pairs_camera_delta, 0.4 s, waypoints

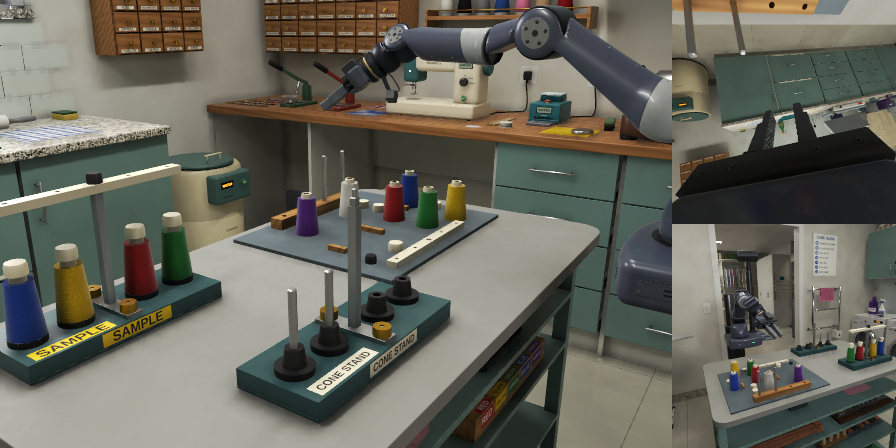R -18 -287 1495, -76 54 36, -24 29 -93, 28. Base. Camera 1274, -1 -95 -31

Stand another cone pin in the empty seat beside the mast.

position x=-15 y=+43 z=+72 rotation rx=+2.4 ry=+7.4 rz=+8.3 | base forward=+0 left=+0 turn_left=+0.0
